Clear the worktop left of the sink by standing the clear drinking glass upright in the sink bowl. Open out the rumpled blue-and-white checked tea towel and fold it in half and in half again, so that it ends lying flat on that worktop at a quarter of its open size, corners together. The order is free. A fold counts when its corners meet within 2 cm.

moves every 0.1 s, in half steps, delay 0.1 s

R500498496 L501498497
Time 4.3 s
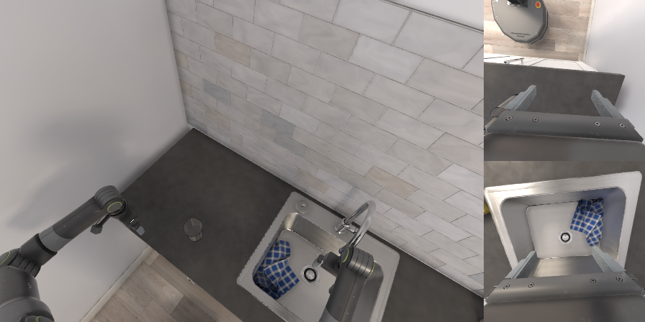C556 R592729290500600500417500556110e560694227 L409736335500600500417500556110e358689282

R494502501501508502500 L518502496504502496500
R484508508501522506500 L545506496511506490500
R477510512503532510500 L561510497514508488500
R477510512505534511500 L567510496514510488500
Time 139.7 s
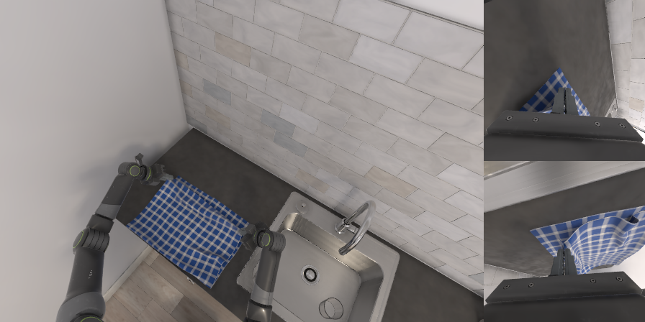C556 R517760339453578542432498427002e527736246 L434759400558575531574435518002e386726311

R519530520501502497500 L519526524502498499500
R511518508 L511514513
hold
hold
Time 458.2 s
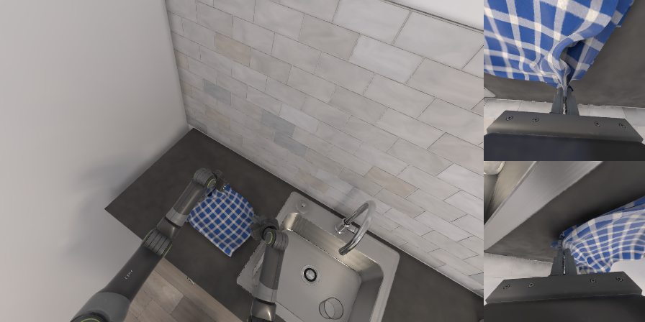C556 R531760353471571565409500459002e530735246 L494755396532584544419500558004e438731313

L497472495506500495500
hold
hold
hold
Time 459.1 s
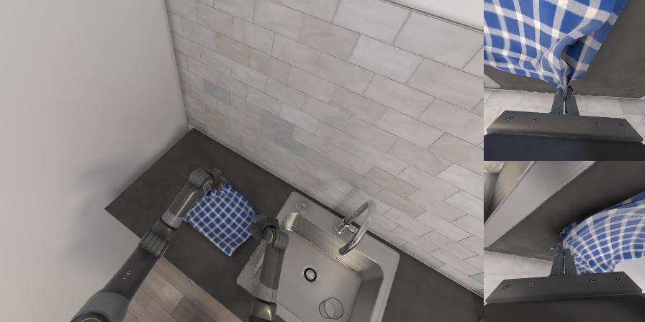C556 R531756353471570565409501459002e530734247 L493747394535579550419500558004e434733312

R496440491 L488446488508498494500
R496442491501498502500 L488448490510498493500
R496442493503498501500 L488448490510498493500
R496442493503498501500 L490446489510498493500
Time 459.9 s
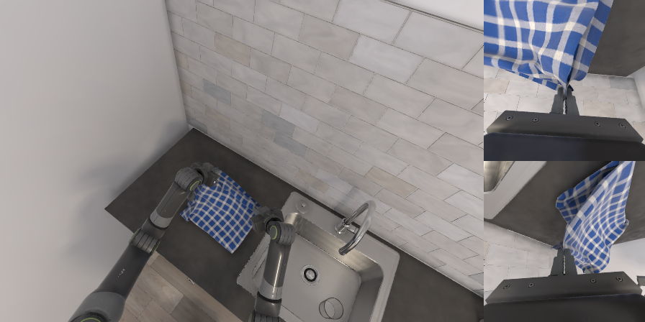C556 R529728351469568566410501457002e533726251 L488722391542567562417500555004e426731315

R499426498505502502500 L495428498511498495500
R501424497505502502500 L496424500513498494500
R502422499505504502500 L498422501512498492500
R503424501504504503500 L501424502512498492500
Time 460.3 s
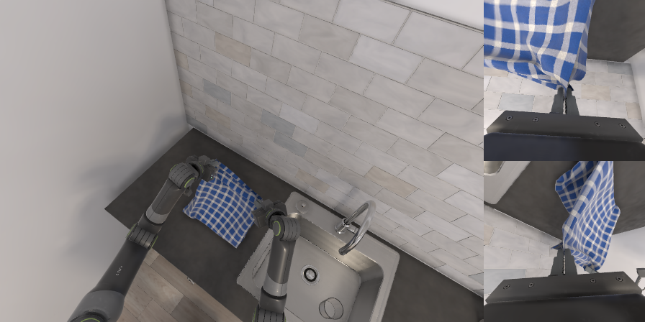C556 R529714352469566569409501458002e535721254 L487708392544560567416500554004e425727318

R503424501504502503500 L502422504512498492500
R504424503505502502500 L503424505512498492500
R504424504505504502500 L503424505511498495500
R504430504505504502500 L504428507511500495500
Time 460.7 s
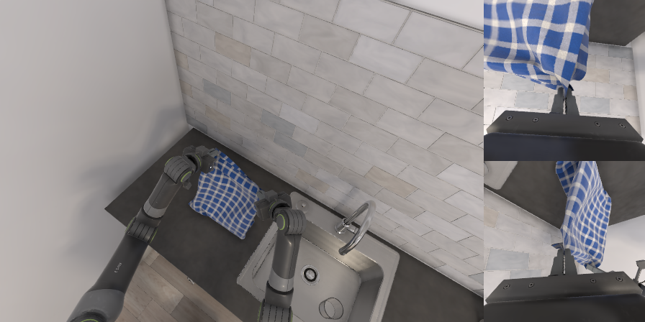C556 R530697353469563571408500460002e539711257 L487692394546551573415500553004e426719321

R507436505 L507434510511500495500
R507442505504502503500 L509442509509498496500
R507446505505502502500 L509446509506498495500
R508450507 L510448511504500496500
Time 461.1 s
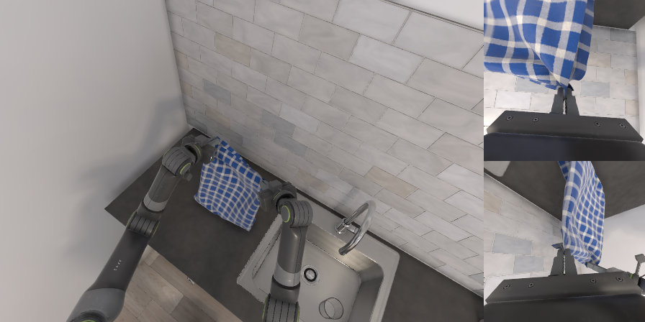C556 R531684355470560574408500462002e541700259 L489678396547545576415500553004e429712324

R508450507503502501500 L511448513505500497500
R508450507503502501500 L511450513507500496500
R508452507505502502500 L513450513507500496500
R509452509 L513450513505500497500
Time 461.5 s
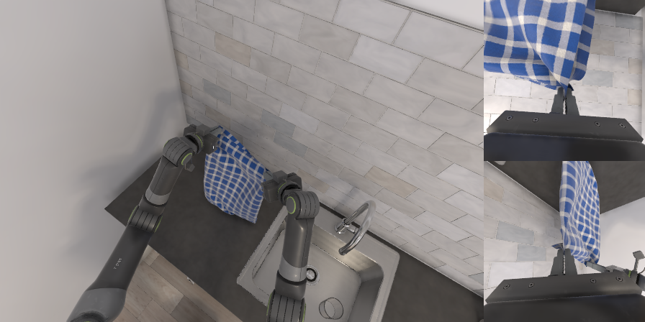C556 R533673358470558575407500463002e543689260 L491667400548540578415500553004e432704326

R509450509503502501500 L513448513505500497500
R508448507503504501500 L512448514507500496500
R507454505504502500500 L510452511507500496500
R505472502 L506470504
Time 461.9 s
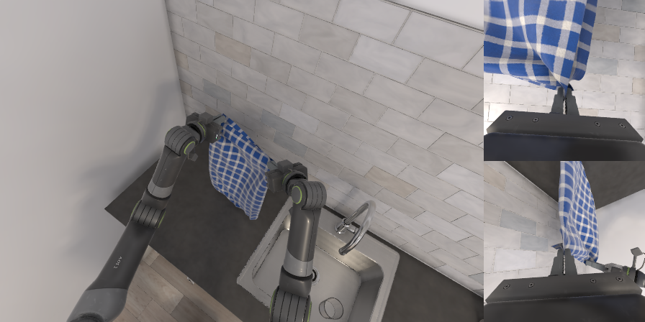C556 R534662361471557577407500464002e543677261 L494656404550536579415500553004e437695327

hold
R502498495501502502500 L501498497
R499500494
R499500494500500500500
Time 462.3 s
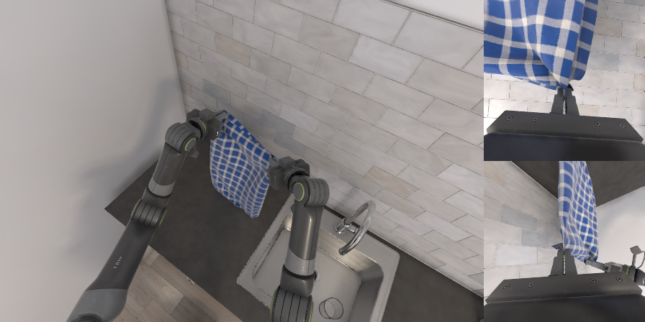C556 R535660362471555578406500465002e543674261 L495654405550535580415500553004e438693327

hold
hold
hold
hold
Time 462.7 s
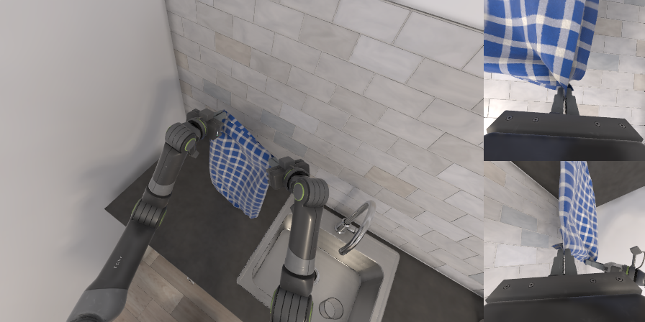C556 R535660362471556578407500464002e543674261 L495654405550534580415500553004e438693327

hold
R500500491
hold
hold
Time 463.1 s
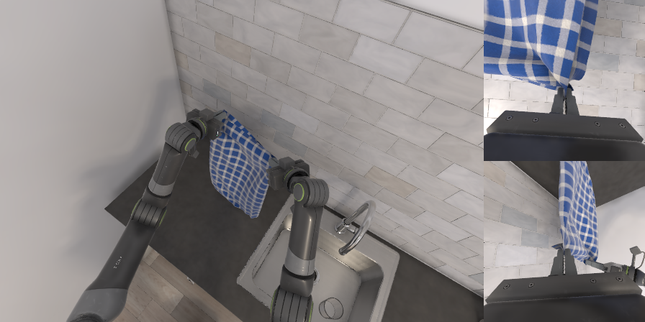C556 R535660362471556578407500464002e543674261 L495654405550535580415500553004e438693327

L499496494
hold
hold
hold
hold
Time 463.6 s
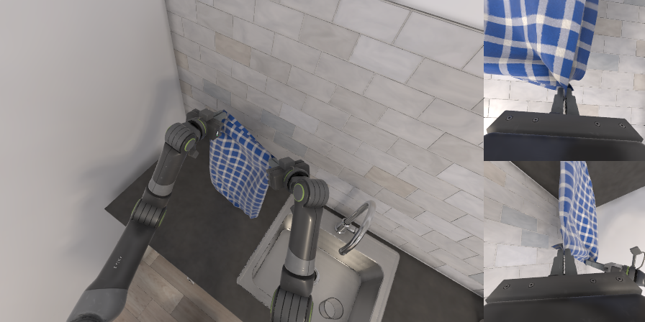C556 R535660362471556578407500464002e543674261 L494654405550534580415500553004e438693327

hold
hold
hold
hold
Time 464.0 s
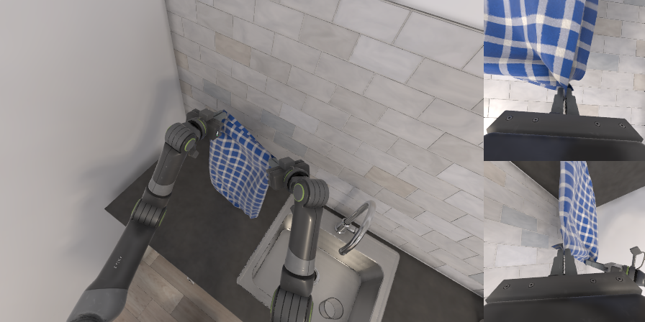C556 R535660362471556578407500464002e543674261 L494654405550535580415500553004e438693327

hold
hold
hold
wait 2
R507506501 L496508488
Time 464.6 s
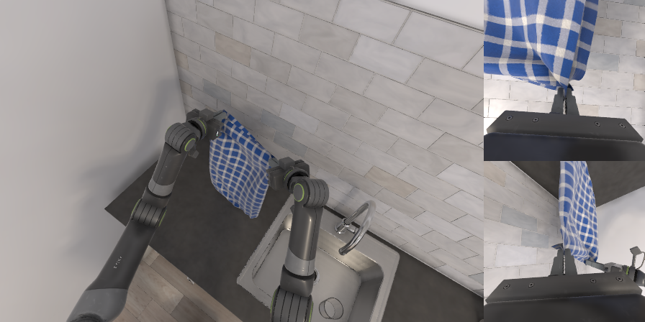C556 R535660362471556578407500464002e543674261 L494654405550535580415500553004e438693327

R512514507 L490518480
R513516509 L486522480
R512518507 L487522482
R510522502 L488524479
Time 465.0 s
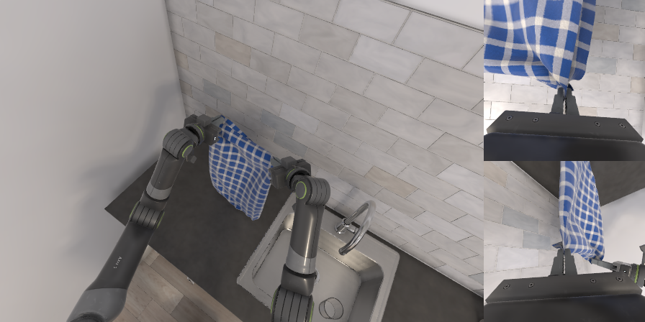C556 R537664365471556578407500464002e543673260 L492658402550534580415500553004e435697327

R506524495500500500500 L488524477498500501500
R499526489500498500500 L488526477
R494528483 L486528476498500501500
R488528475500496500500 L482526473498500501500
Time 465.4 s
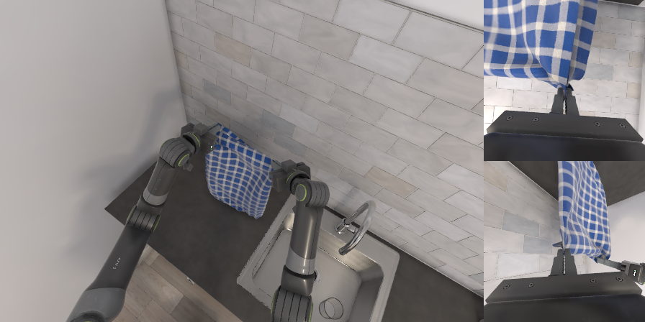C556 R538669365470556577407500464002e544677260 L489665398549535579415500553004e431704326

R480526469500494500500 L480524468496500502500
R475522463499494498500 L477522462496500504500
R474520457497494499500 L474518457496500504500
R473518455498494501500 L474516457496500502500
